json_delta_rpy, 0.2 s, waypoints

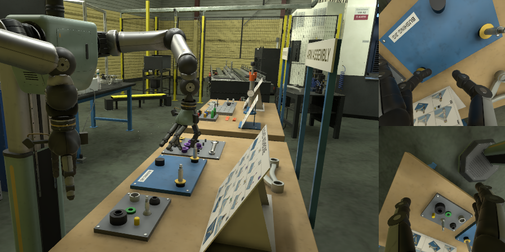R 374 -371 149, -1 0 -100, -71 71 1, 126, tips 0 -75 145, 23 74 147, 0 74 147, -23 74 147. L 551 104 134, -2 -1 -100, 55 84 -2, 41, tips 0 30 145, 23 -102 130, 0 -29 147, -23 -102 129. Base. Camera 908 -986 499, -29 92 -24, 95 31 3

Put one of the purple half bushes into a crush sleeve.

{"right": {"position": {"x": -0.1, "y": 0.0, "z": 0.1}, "rotation": {"roll": -0.1, "pitch": 0.0, "yaw": 0.0}, "index": {"index_x": 0.0, "index_y": -0.1, "index_z": 0.0}, "middle": {"middle_x": 0.0, "middle_y": -0.1, "middle_z": 0.0}, "ring": {"ring_x": 0.0, "ring_y": -0.1, "ring_z": 0.0}}, "left": {"position": {"x": -8.9, "y": 51.7, "z": -3.1}, "rotation": {"roll": 0.5, "pitch": 0.4, "yaw": 6.2}, "thumb": {"thumb_x": 0.0, "thumb_y": 0.3, "thumb_z": -0.1}, "index": {"index_x": 0.0, "index_y": 0.7, "index_z": 0.3}, "middle": {"middle_x": 0.0, "middle_y": -0.2, "middle_z": -0.1}, "ring": {"ring_x": 0.0, "ring_y": 0.1, "ring_z": 0.1}}}
